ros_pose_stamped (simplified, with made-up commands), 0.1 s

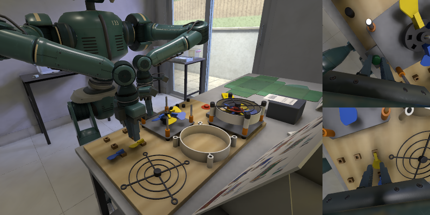R 456 -78 70, -1 4 -100, 100 8 -1, 20. L 314 82 54, 6 7 -100, 76 -65 0, 22. Base. Camera 912 -298 394, -73 54 -42, 61 79 -4
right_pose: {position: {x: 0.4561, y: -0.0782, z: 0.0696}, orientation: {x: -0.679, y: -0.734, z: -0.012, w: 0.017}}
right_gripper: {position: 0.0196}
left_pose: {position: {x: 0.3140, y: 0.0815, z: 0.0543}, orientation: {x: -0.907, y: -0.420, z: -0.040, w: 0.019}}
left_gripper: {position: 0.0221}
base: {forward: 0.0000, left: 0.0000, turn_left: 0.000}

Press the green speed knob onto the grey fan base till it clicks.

right_pose: {position: {x: 0.4567, y: -0.0781, z: 0.0688}, orientation: {x: -0.679, y: -0.734, z: -0.012, w: 0.018}}
left_pose: {position: {x: 0.3138, y: 0.0825, z: 0.0424}, orientation: {x: -0.905, y: -0.424, z: -0.039, w: 0.020}}
left_gripper: {position: 0.0000}
base: {forward: -0.0001, left: 0.0000, turn_left: 0.000}
